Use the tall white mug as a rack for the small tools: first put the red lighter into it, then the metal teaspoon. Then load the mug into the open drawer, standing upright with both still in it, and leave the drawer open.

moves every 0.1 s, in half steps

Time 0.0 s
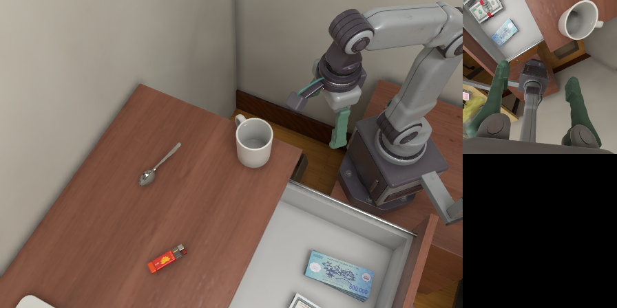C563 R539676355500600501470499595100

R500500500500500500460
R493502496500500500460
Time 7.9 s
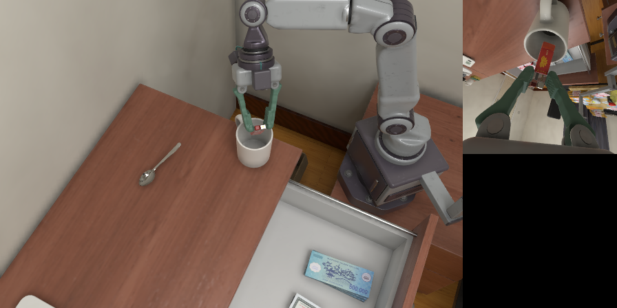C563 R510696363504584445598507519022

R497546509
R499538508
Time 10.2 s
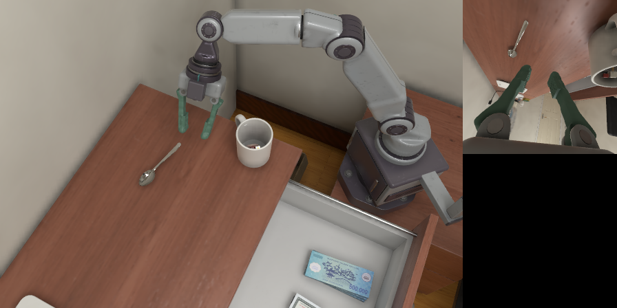C563 R473705365478585453593504463032

R403552495492548497500
R425544496494536498500
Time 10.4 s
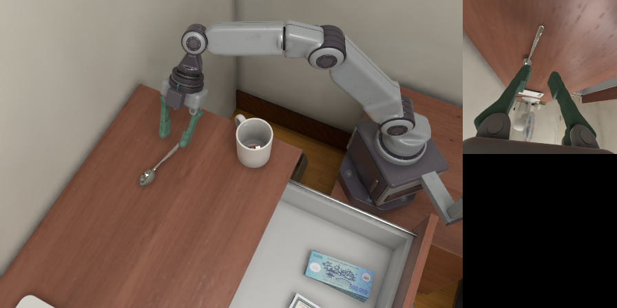C563 R462710364471585455585502447032

R453532497496524499500
R475518498497514501500
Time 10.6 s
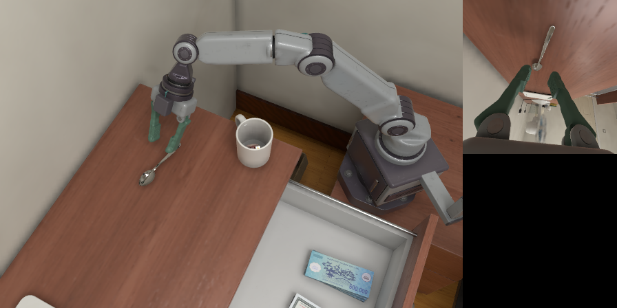C563 R457714364468584457580500440032

R489508501
hold
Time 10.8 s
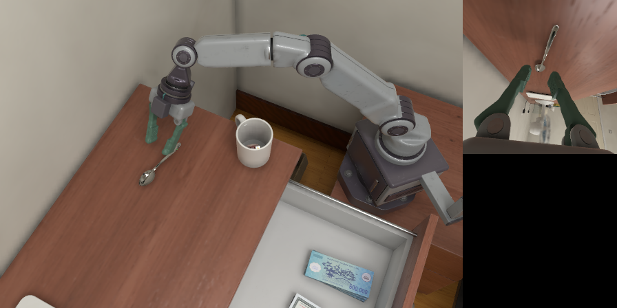C563 R456715364466584457578500438032

hold
hold
R499506497
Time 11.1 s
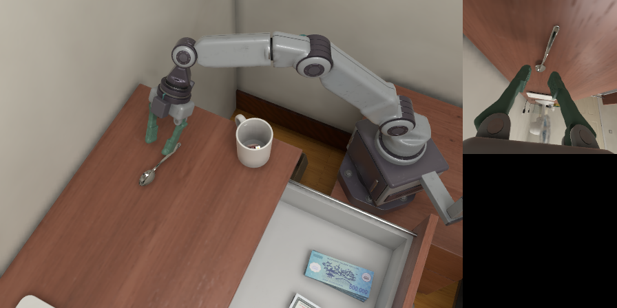C563 R456715364466584458578500438032

R497514495
R497528491
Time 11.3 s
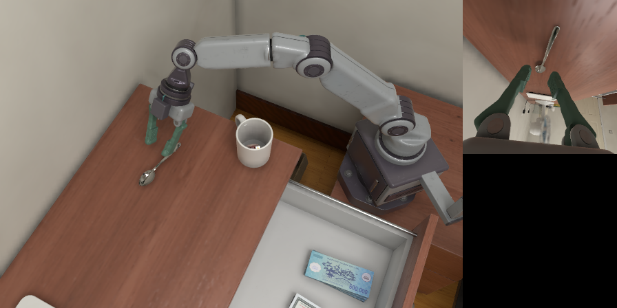C563 R455717364466584458578500438032

R494540487
R492546487500498500500
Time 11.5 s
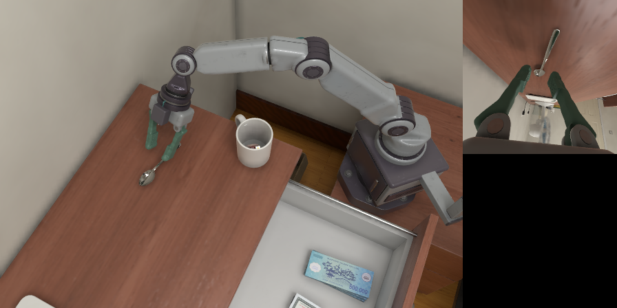C563 R455721362466584458578500438032

R494544487
R495532490
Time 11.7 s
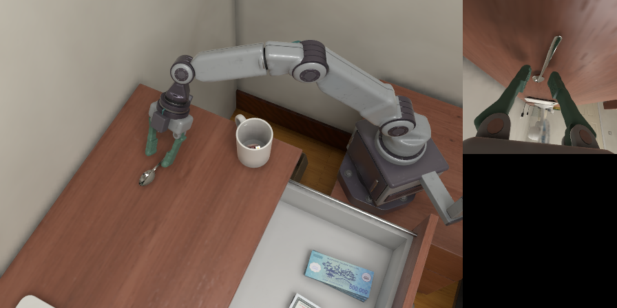C563 R454726361466584457579500438032

R498520493
R499508497
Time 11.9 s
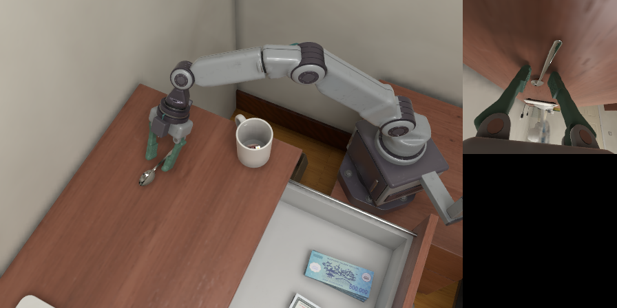C563 R454728360466584457579500438032

hold
R500500500
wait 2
R500502500
R500506500
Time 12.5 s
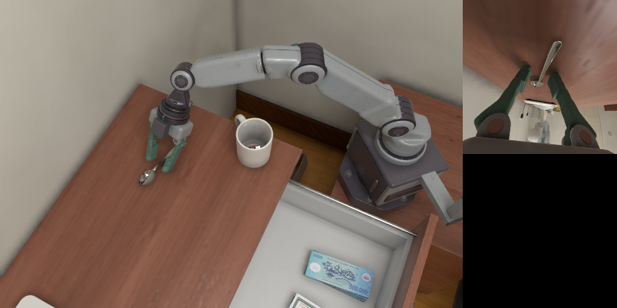C563 R454728360466584457579500438032

hold
hold
R500506500501500498467
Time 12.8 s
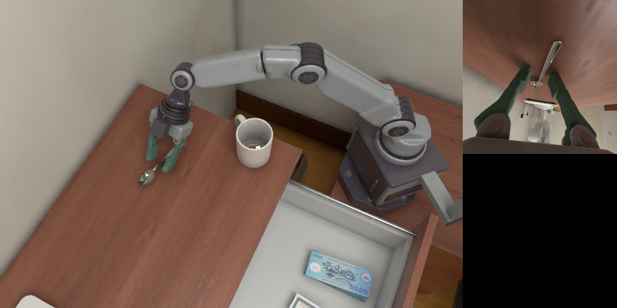C563 R454729360466584457579500438032

hold
R500506500500500500500
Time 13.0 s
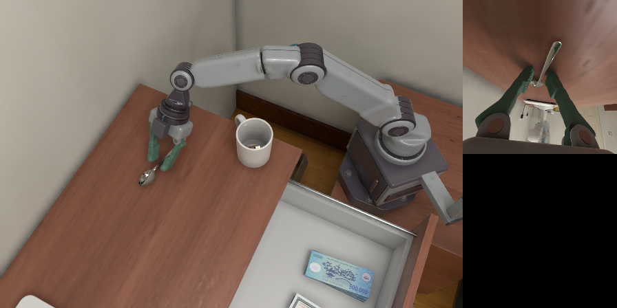C563 R454729360467584457579500438014

hold
hold
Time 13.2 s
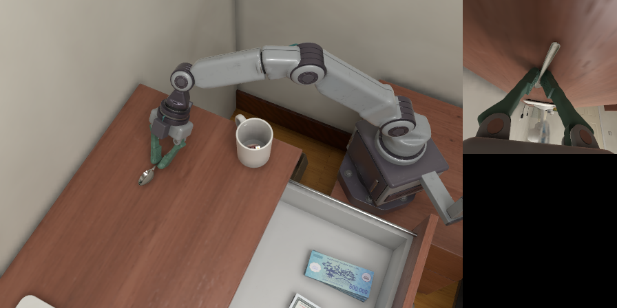C563 R454729360466584457579500438004

hold
R499496502
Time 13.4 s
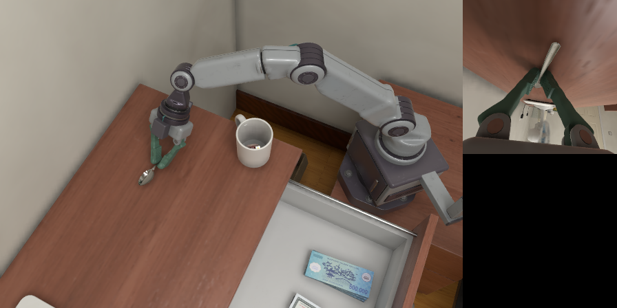C563 R454729360466584457579500438004

R501484503
R507464504504498501500
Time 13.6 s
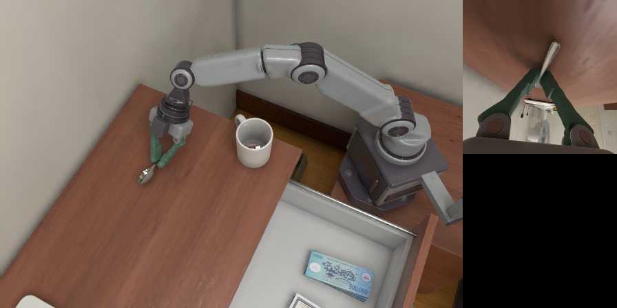C563 R454727360466584457579500438004

R516444508509492503500
R529432508521486507500
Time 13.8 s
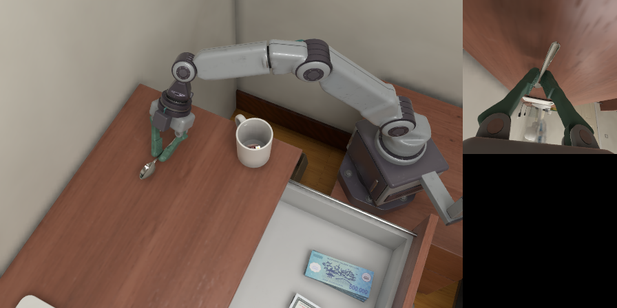C563 R456720361466585460581505442004

R542430508535478509500
R554430509545470511500
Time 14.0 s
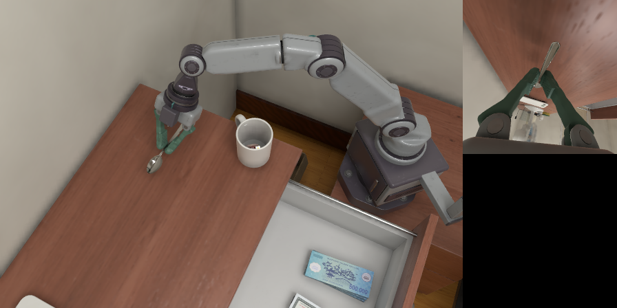C563 R461712362466589470586516451004

R563428513552466513500
R567430514557464513500
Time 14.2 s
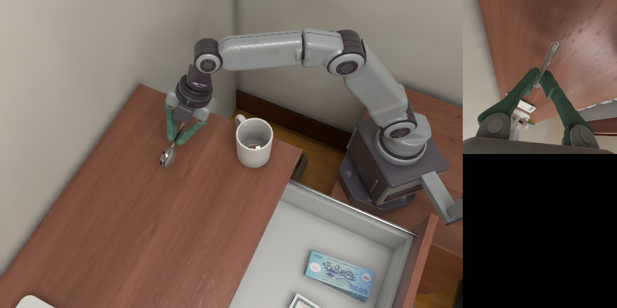C563 R468704364464592484590530468004

R569434515560464509500
R570442517562464504500
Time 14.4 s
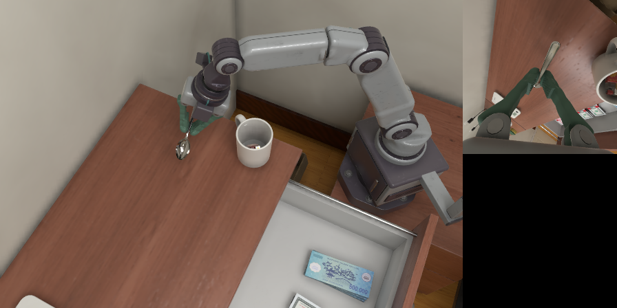C563 R476697365461592500592538489004

R570450517563464502500
R568460516561464499500
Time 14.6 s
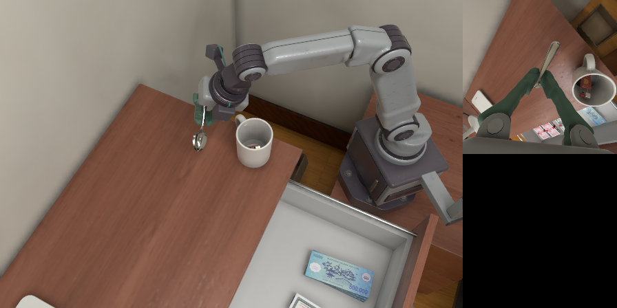C563 R483691367459590516591539511004

R567466514563466496500
R565472515564468492500
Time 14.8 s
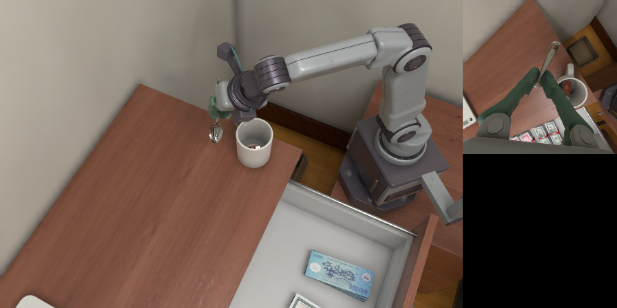C563 R490688369457585532589533531004

R563480515563468489500
R556486515559470488500
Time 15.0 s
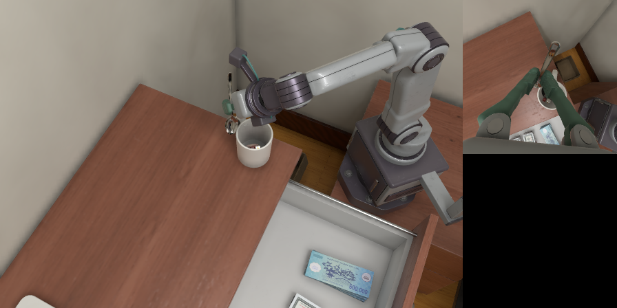C563 R497686370456577545585520549004

R547490511551474487500
R535492508539480490500
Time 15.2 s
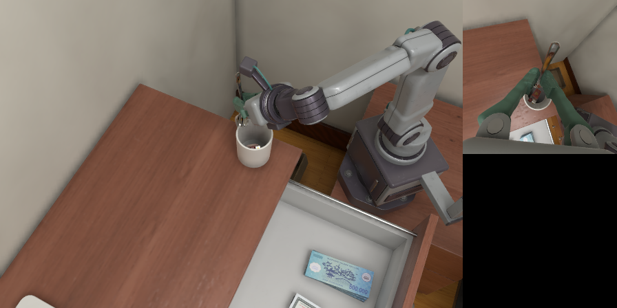C563 R502685371454570555581507559004

R522496505525486494500
R511498504514494496500
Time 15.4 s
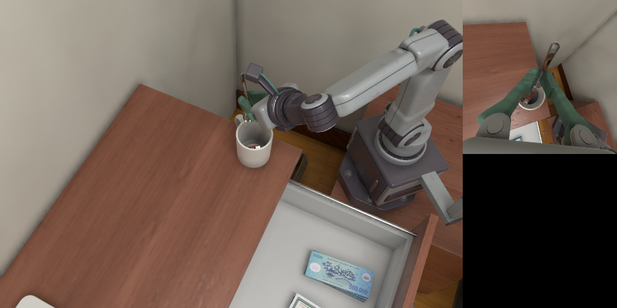C563 R504684372452566558578501563004

hold
hold
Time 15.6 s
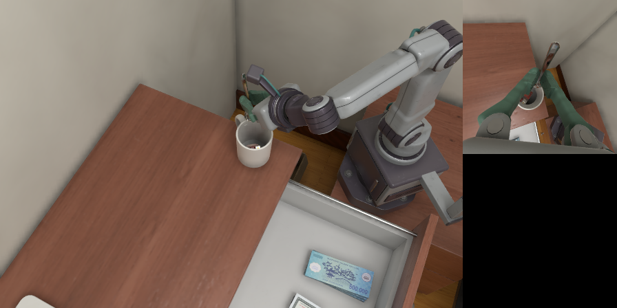C563 R504684372453566559578500563004

hold
R503498499
R506498496
